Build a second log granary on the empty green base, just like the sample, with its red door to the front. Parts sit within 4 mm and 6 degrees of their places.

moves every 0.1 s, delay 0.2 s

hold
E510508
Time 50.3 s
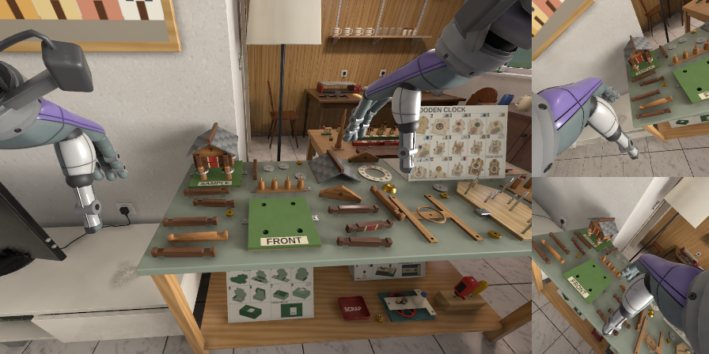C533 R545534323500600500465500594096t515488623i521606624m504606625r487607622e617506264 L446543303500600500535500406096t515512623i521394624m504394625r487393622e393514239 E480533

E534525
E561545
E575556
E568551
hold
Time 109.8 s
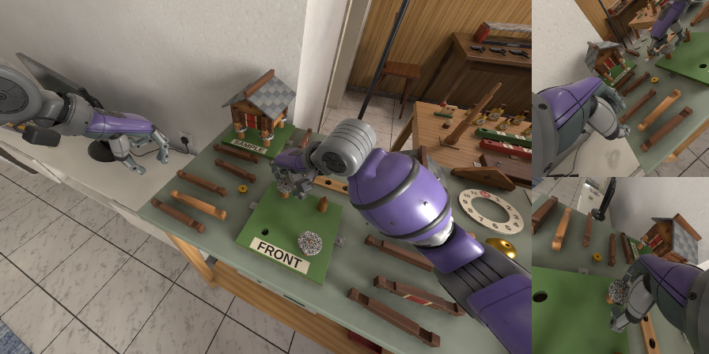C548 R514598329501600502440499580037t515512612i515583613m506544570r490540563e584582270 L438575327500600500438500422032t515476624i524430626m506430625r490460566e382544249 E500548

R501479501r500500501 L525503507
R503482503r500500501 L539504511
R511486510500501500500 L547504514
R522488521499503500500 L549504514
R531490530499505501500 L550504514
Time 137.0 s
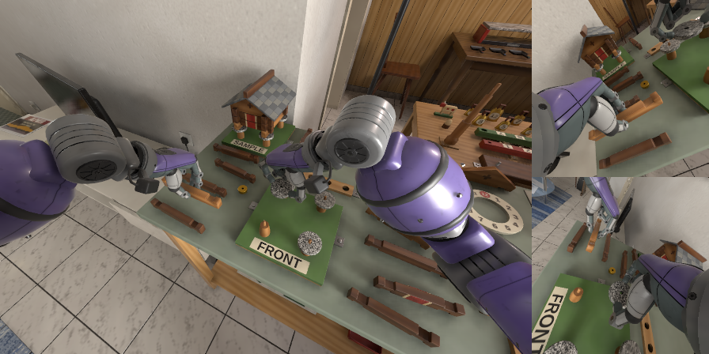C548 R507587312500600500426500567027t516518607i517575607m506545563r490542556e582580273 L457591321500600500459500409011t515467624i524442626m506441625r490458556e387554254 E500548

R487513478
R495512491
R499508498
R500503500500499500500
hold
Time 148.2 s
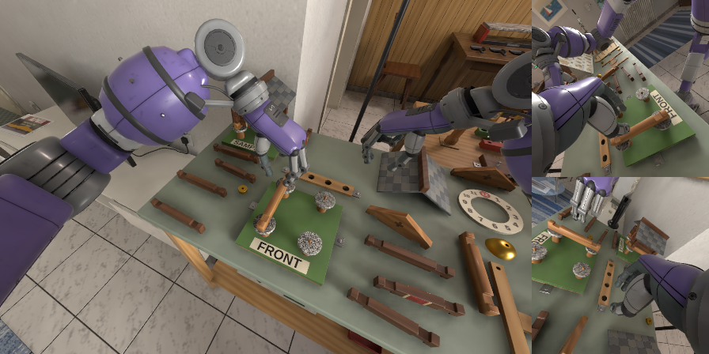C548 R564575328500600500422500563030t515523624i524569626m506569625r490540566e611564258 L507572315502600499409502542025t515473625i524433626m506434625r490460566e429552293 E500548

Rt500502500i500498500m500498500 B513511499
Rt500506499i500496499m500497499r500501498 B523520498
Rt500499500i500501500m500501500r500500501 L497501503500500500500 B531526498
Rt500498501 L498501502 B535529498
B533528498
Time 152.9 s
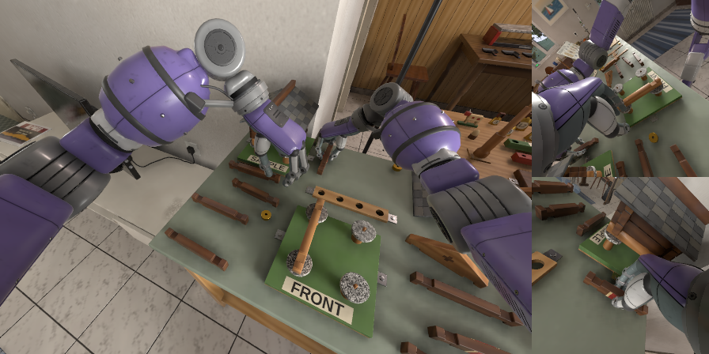C548 R549606367500600500410500543013t515533625i524561626m506561626r490540566e578563288 L507572315502600499409502542025t515473625i524433626m506434625r490460566e429551293 E500548

Rt502521493i499491497m500494497r500500497
Rt502522492i498490496m499492496r500500497
Ri498489496m499491496r500500497
Rt502520493r500500497
R500496500r500500497
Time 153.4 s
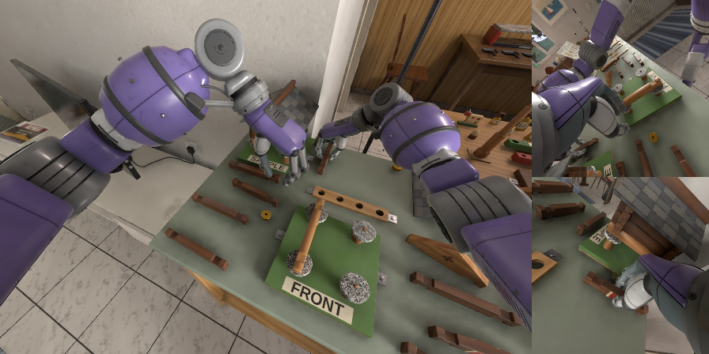C548 R549606367500600500410500543011t515535624i524560625m506561625r490540563e578563287 L507572315502600499409502542025t515473625i524433626m506434625r490460566e429551293 E500548

R500491500r500500497
R500479500
R500469500r500501497
R500468500
R500476500
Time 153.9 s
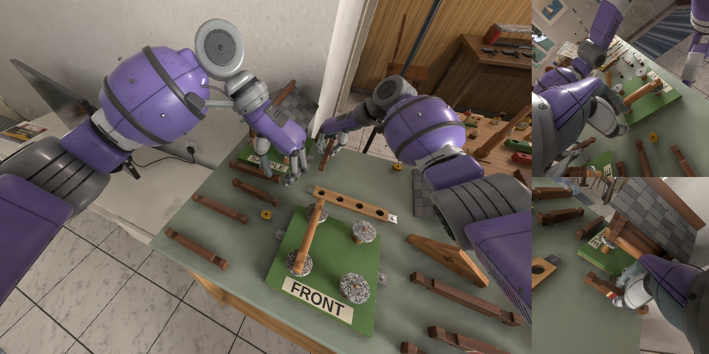C548 R549598367500600500410500543011t515535624i524560625m506561625r490540558e580561288 L507572315502600499409502542025t515473625i524433626m506434625r490460566e429551293 E500548

R500488500r500501499
R500495500
hold
Rr499501499
R500499500
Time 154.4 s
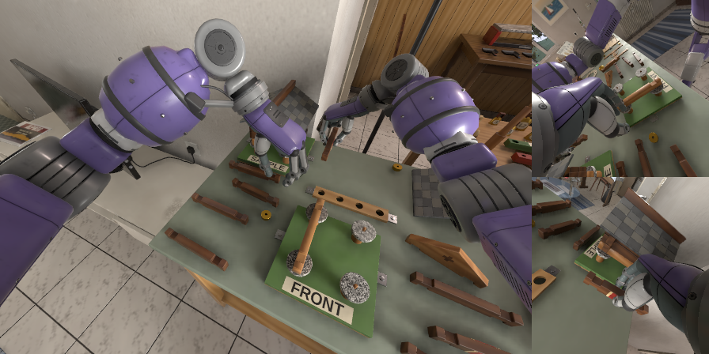C548 R549591367500600500410500543011t515535624i524560625m506561625r490542556e580558289 L507572315502600499409502542025t515473625i524433626m506434625r490460566e429551293 E500548

R500493500
R500485500
R500481500
R500482500
R500489500
hold
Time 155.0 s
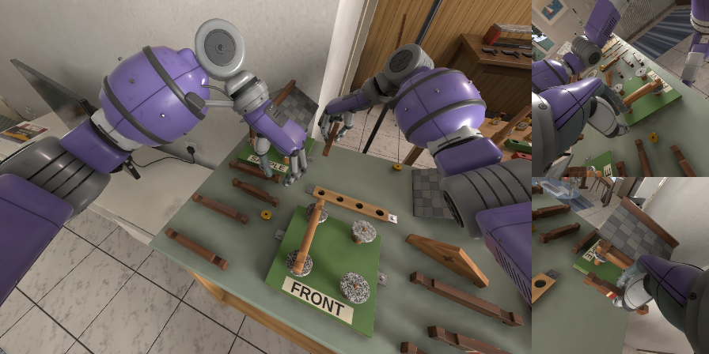C548 R549585367500600500410500543011t515535624i524560625m506561625r489543556e581555290 L507572315502600499409502542025t515473625i524433626m506434625r490460566e429551293 E500548

hold
hold
R500497500 L500498500
R500491500e498492500 L500491500e505500498
R500482501501500500500e495484499 L500483500501500500500e509495497
R500475501e494478499 L500476500e509488496
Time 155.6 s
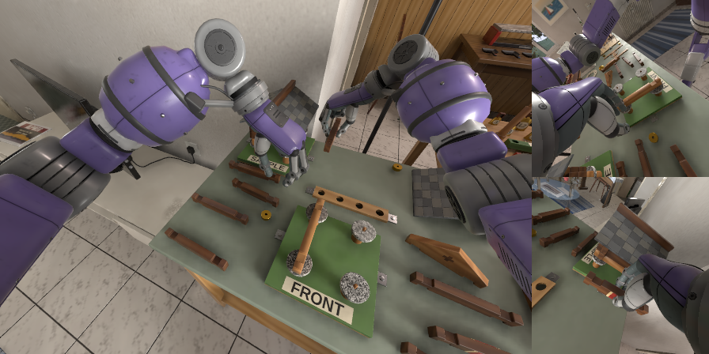C548 R549583367500600500410500543011t515535624i524560625m506561625r489543556e580554290 L507571316502600499409502542025t515473625i524433626m506434625r490460566e430552293 E500548

R499470500e493475500 L500471500e509483497
R500472500500500500500e494475500 L500472500e508482497
R500476500e494476499 L500477500e506481497
R500480500e494477498 L500481500e505482496
R500480500e494476498 L501480500e505482495
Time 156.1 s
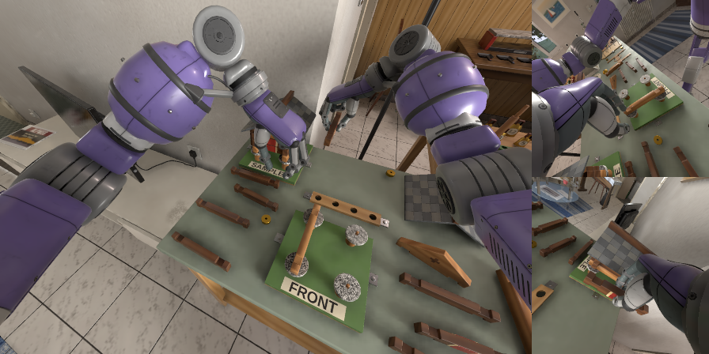C548 R549580370500600501410500543011t515535624i524560625m506561625r489543556e577552293 L507569318502600500409502542025t515473625i524433626m506434625r490460566e434554294 E500548

R500480500e494475498 L501480500e505481495
R500482500e493475497 L500482500e505482494
R500486500e492475497 L499485500e505484492
Re491477496 L500492500e505487490
R499500500499500500500 L501499500499500500500e505496493
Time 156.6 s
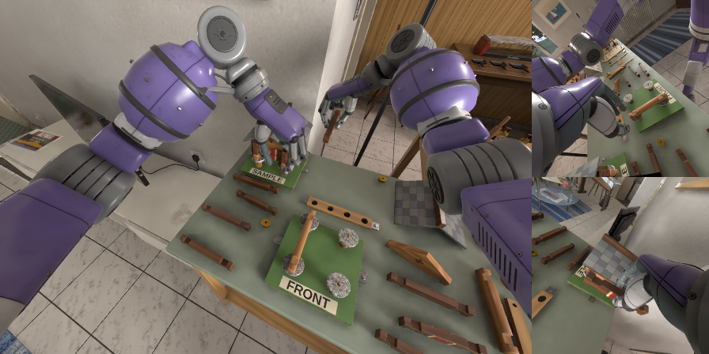C548 R549581374500600501410500543011t515535624i524560625m506561625r489543556e574552296 L507570322502600500409502542025t515473625i524433626m506434625r490460566e436557295 E500548

R499504499
hold
L500497500
hold
B500500499
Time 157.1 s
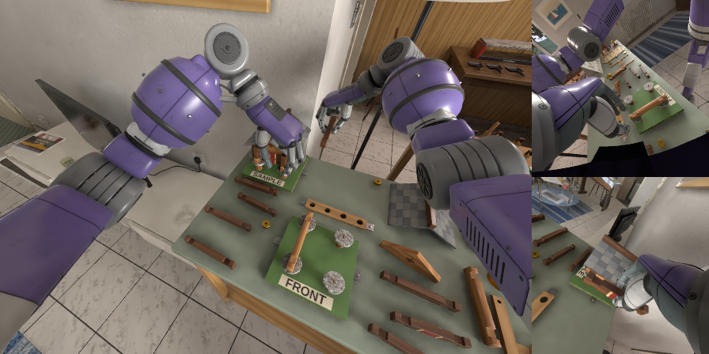C548 R549586376500600500410500543011t515535624i524560625m506561625r489543556e572552297 L507574324502600499409502542025t515473625i524433626m506434625r490460566e438560295 E500548

B498499494
B496497484
B494494473
B492492462
B489490453
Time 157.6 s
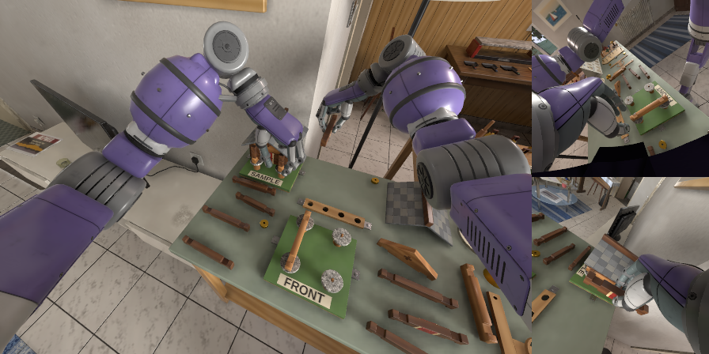C548 R549586376500600500410500543011t515535624i524560625m506561625r489543556e574552296 L508574324502600499409502542025t515473625i524433626m506434625r490460566e440560296 E500548

B487489443
B485488436
B484487430
B483486425
B482485420
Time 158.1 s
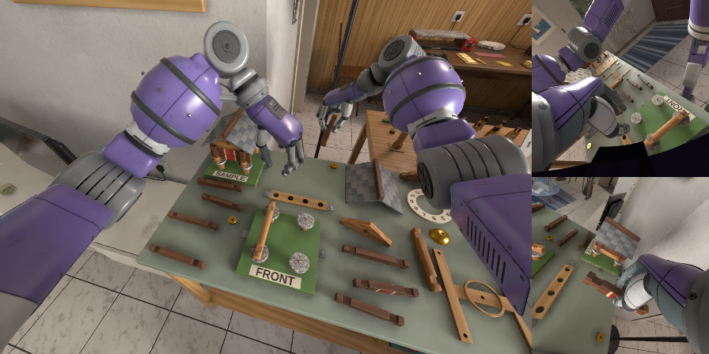C548 R549586376500600500410500543011t515535624i524560625m506561625r489543556e575552295 L507574324502600499409502542025t515473625i524433626m506434625r490460566e441560296 E500548

B481484419
B481484419
B481485420
B482485421
B483486427
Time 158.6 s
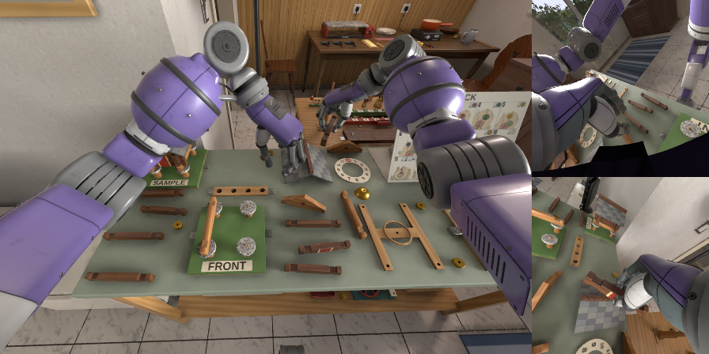C548 R549586376500600500410500543011t515535624i524560625m506561625r489543556e572552297 L507574324502600499409502542025t515473625i524433626m506434625r490460566e438560295 E500548

B485487433
B486488438
R500499500 B488490447
B490492455
B492493465
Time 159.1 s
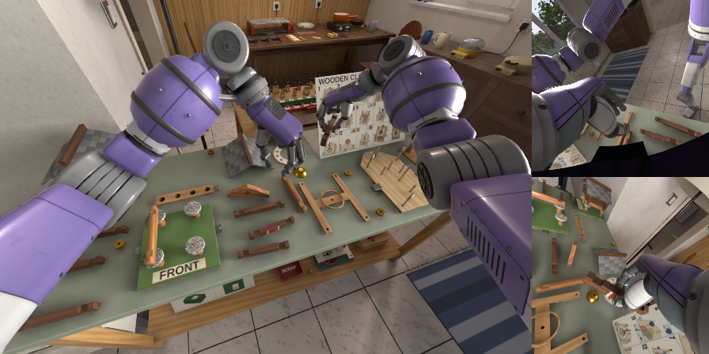C548 R549586376500600500410500543011t515535624i524560625m506561625r489543556e572552298 L507574324502600499409502542025t515473625i524433626m506434625r490460566e438560295 E500548

B495495476
B497497488
hold
hold
hold
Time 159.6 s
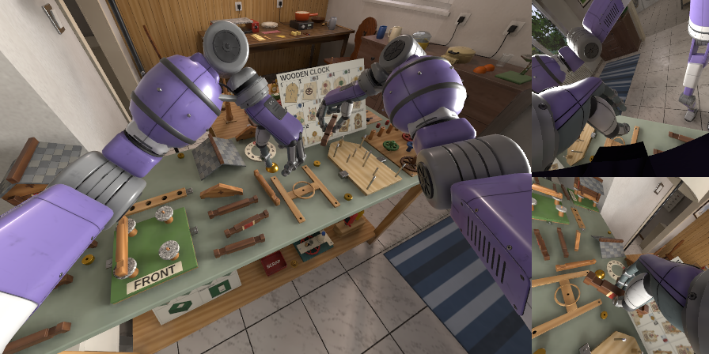C548 R549586376500600500410500543011t515535624i524560625m506561625r489543556e572552298 L507574324502600499409502542025t515473625i524433626m506434625r490460566e438560295 E500548

hold
hold
L499505504500497499500t500502500i500498500m500498500
L498511509500493498500
L497518515500488497500
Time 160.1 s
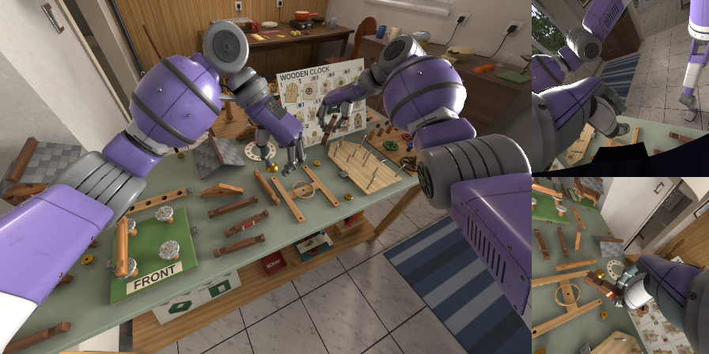C548 R549586376500600500410500543011t515535624i524560625m506561625r489543556e572552298 L507574325502600499409502542025t515473625i524433626m506434625r490460566e438561295 E500548

L496523520500484496500
L495526522500483496500
Rt503519493 L495527523501482496500
L495528524501481495500
L495527523501481495500
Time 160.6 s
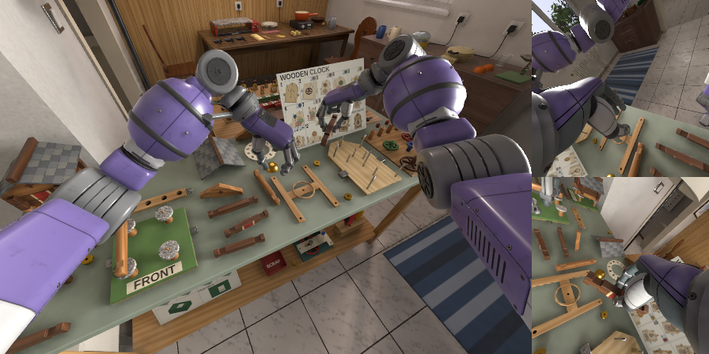C548 R549586376500600500410500543011t515535624i524560625m506561625r489543556e572552298 L506584333507600500402507521028t515475625i524431626m506432625r490460566e435566292 E500548

L495527522501482496500
L495527523501482496500
L496528523501482495500
L496527523501482495500
L496528522501482495500
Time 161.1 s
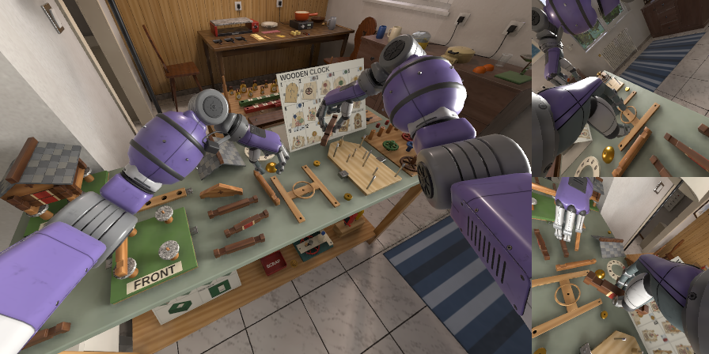C548 R549586376500600500410500543011t515535624i524560625m506561625r489543556e572552298 L503599345514599504402515487029t515475625i524431626m506432625r490460566e432574286 E500548

L496527522500482496500
L497527519500484496500
L498526515501487497500
L499522508
L500515503
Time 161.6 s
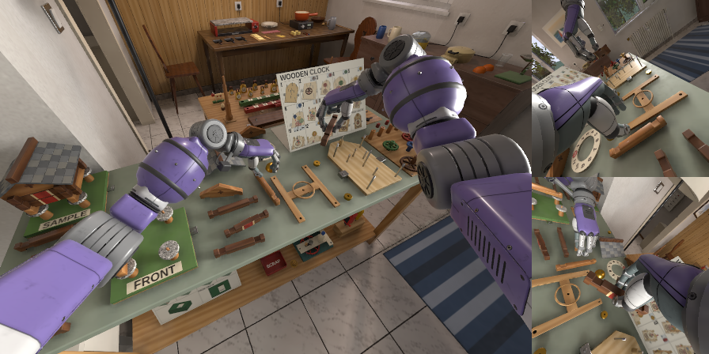C548 R549586376500600500410500543011t515535624i524560625m506561625r489543556e572552298 L501615358521597510414523455029t515475625i524431626m506432625r490460566e435582280 E500548

L500508500
L500503500500499500500
hold
hold
hold
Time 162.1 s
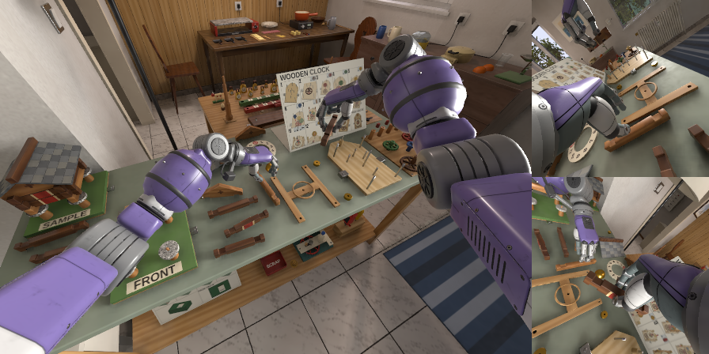C548 R549586376500600500410500543011t515535624i524560625m506561625r489543556e572552298 L501620359521597512416524452029t515475625i524431626m506432625r490460566e436583279 E500548

L500507500
L499514500
L499518500
L499519501501499500500
L499519501
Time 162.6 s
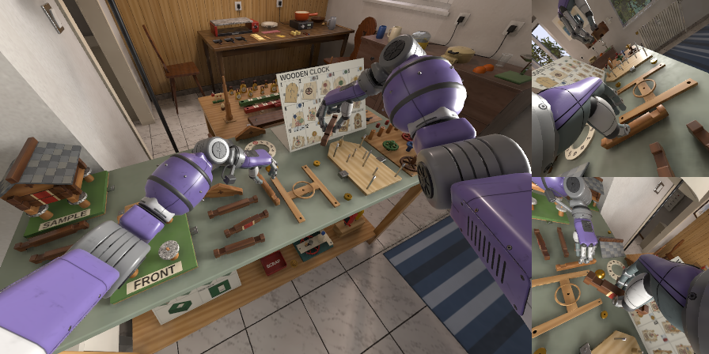C548 R549586376500600500410500543011t515535624i524560625m506561625r489543556e572552298 L500625359521597512416524452029t515475625i524431626m506432625r490460566e437584278 E500548

L499517500t500496500i500505500m500503500
L500513500t500494500i500507500m500505500
L500511500t500494500i500507499
L500506500t500495500i500507499m500505500
L500502500t500495500i500506500m500505500
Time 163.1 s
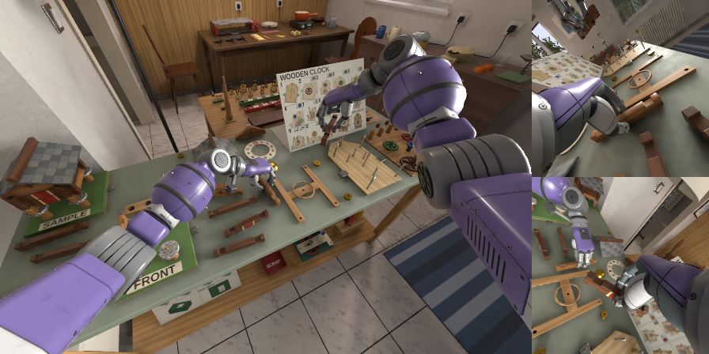C548 R549586376500600500410500543011t515535624i524560625m506561625r489543556e572552298 L500633359521597512416524451018t515470625i524438626m506436625r490460566e439586277 E500548

Lt500500499i499500500m500505500
Lt500498500i499502500m500501500
Lt501491497i499505498m500503498r500500499
Lt502483495i499509497m500506497r500500497
Lt502478492i498511496m500509496
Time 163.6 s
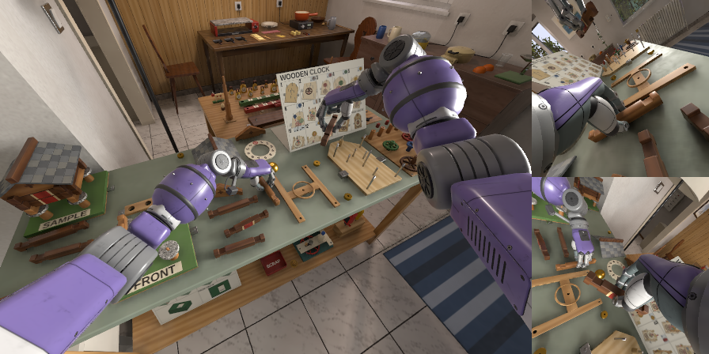C548 R549586376500600500410500543011t515535624i524560625m506561625r489543556e572552298 L500634359521597513416524451013t515468625i524440626m506440625r490460566e439586277 E500548

Lr500500497
Lt502480493r500500497
L500499500
L500496500r500500497
L500491500
L500479500r500499497
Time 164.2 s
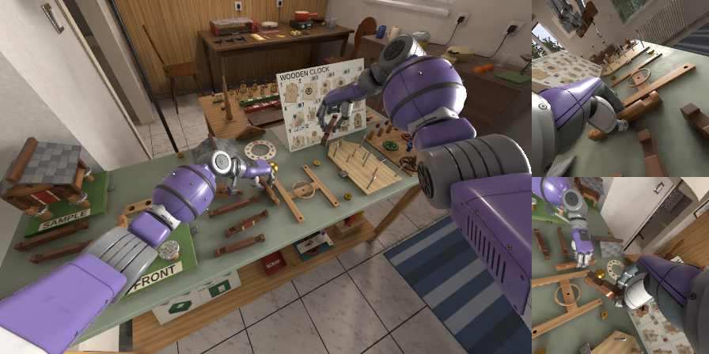C548 R549586376500600500410500543011t515535624i524560625m506561625r489543556e572552298 L500634359521597512416524451011t515467624i523441626m506440625r490460561e439586277 E500548

L500469500
L500469500
L500476500r500499498
L500487500
hold
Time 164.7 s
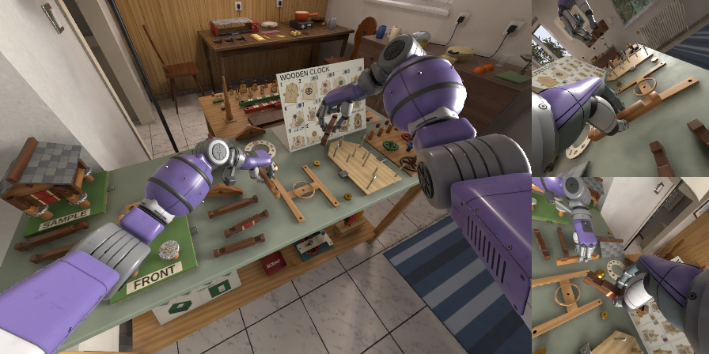C548 R549586376500600500410500543011t515535624i524560625m506561625r489543556e572552298 L500621359520597513416524451011t515467624i523441626m506440625r490459557e435584279 E500548

hold
hold
L494496496
L486491490
L474488482499501500500
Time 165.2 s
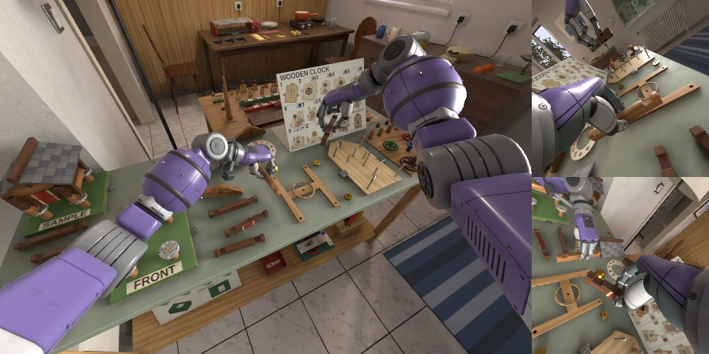C548 R549586376500600500410500543011t515535624i524560625m506561625r489543556e572552298 L500619359521597513416524451011t515467624i523441626m506440625r490458556e435583279 E500548

L463486474499502500500e461499481
L457485470
L456486469499502500500
L456487469
L454488468499502500500
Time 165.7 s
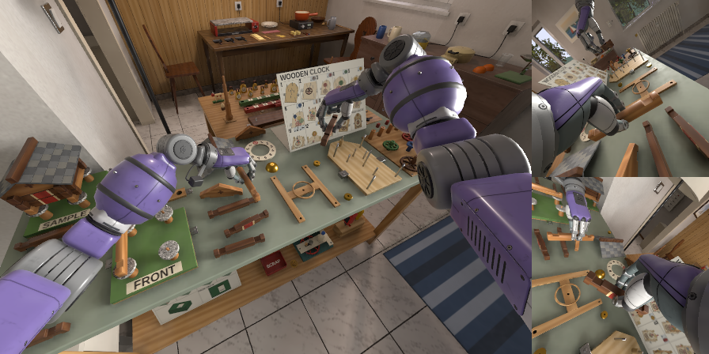C548 R549586376500600500410500543011t515535624i524560625m506561625r489543556e572552298 L483612347521597512415524452011t515467624i523441626m506440625r490458556e419584270 E500548

L453491467498502500500
L454496468498502500500
L454501468499502500500
L453503467499502500500
L453504467
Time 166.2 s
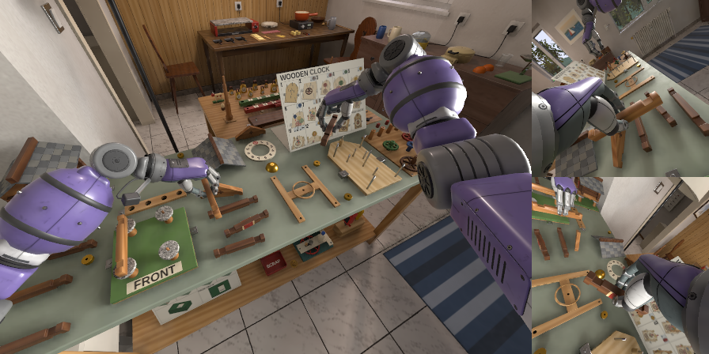C548 R549586376500600500410500543011t515535624i524560625m506561625r489543556e572552298 L457608328521597510414523455011t515467624i523441626m506440625r490458556e396577248 E500548

L455505469499502500500
Rt502518494i498488496m500490496 L460508473
L468511478
L481513487499501500500
L492513495
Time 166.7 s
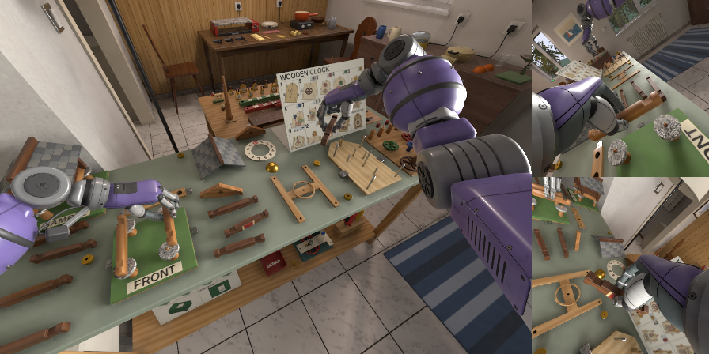C548 R549586376500600500410500543011t515534625i524560625m507560625r489543556e572552298 L435611313521597509413523457011t515467624i523441626m506440625r490458556e384566230 E500548

L498508499
L500503500499500501500
hold
hold
Rt502520493i498490496m499492496
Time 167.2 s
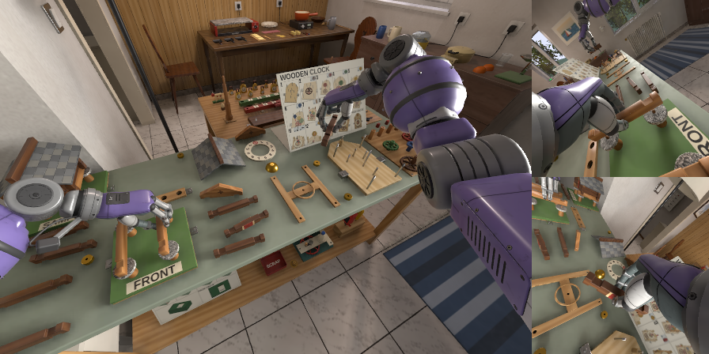C548 R549586376500600500410500543011t515534625i524559625m507560625r489543556e572552298 L433614312520598508412522457011t515467624i523441626m506440625r490458556e385567229 E500548

hold
hold
L500502500
L500503500500499501500
L500505500
L500505500
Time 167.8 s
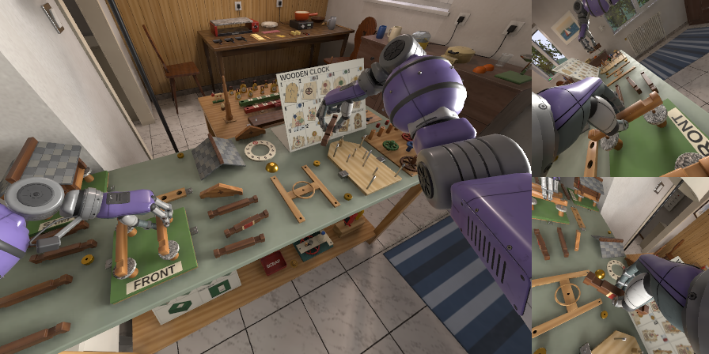C548 R549586376500600500410500543011t515534625i524560625m506560625r489543556e572552298 L433615311520598508412522457011t515467624i523441626m506440625r490458556e385567229 E500548

L500506500
L500506500
L500506500
L500506500
hold
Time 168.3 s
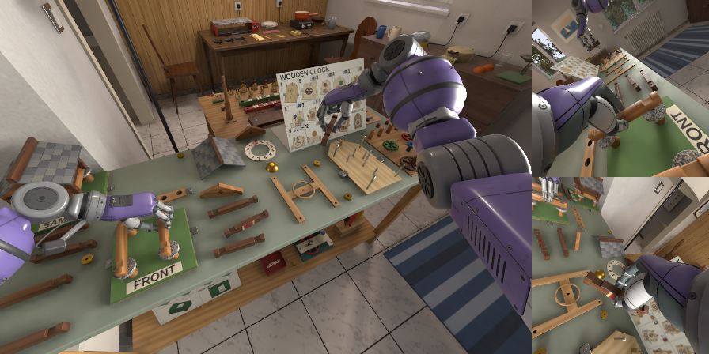C548 R549586376500600500410500543011t515534625i524560625m506560625r489543556e572552298 L433618311519598508412521457011t515467624i523441626m506440625r490458556e386568229 E500548

L500502500
hold
L500501500t502481494i499510497m499509496r500499500
hold
hold
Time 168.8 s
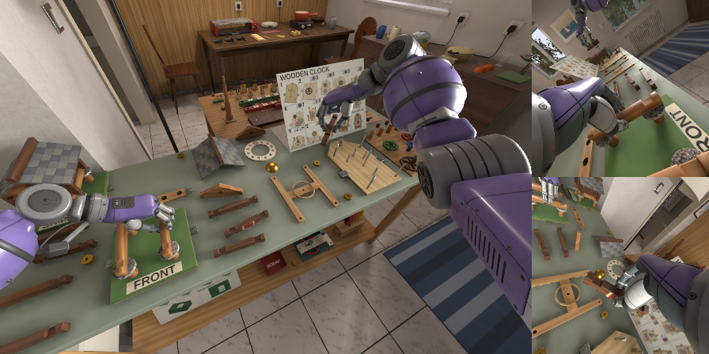C548 R549586376500600500410500543011t515534625i524560625m506560625r489543556e572552298 L433619312519598508412521457011t515467624i523441626m506440625r490458556e386569229 E500548

Lt501490497i499505498m500505498
Lt500500499i499500500m501500500r500501500
Lt500501500i499499500m500499500
Lt500501500i500498500m500498500
Lt500502500i500498500m500498500
Lt500502500i500497500m500497500
Lt500504500i500495500m500496500r500501504
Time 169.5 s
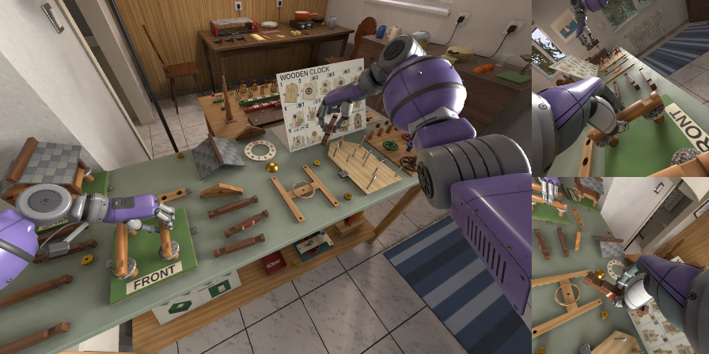C548 R549586376500600500410500543011t515534625i524560625m506560625r489543556e572552298 L433619311519598508412521457016t515469624i524438626m506438625r490458556e386569229 E500548

Lr500501505
Lr500500507
Lr500501506
L500495500
L500485500r500501503
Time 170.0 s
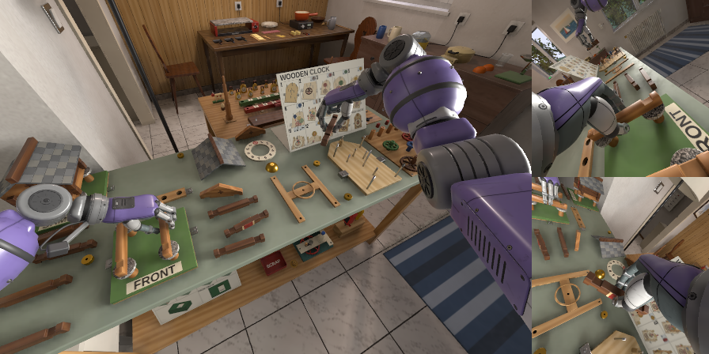C548 R549586376500600500410500543011t515534625i524560625m506560625r489543556e572552298 L433619311519598508412521457024t514473624i524433626m506434625r490459563e386569229 E500548

L500480500
L500481500
L500479500t501502500i500498499m500498500
L500472500
L500470500
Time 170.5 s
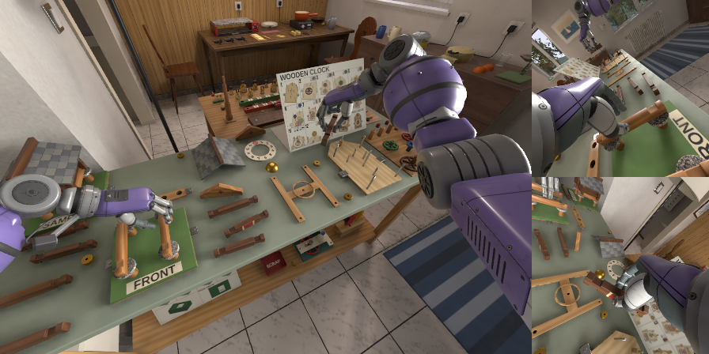C548 R549586376500600500410500543011t515534625i524560625m506560625r489543556e572552298 L433610312519598508412521457025t515473624i524433626m506433625r490460566e383564229 E500548

L500475500
L500485500
hold
hold
L500500500
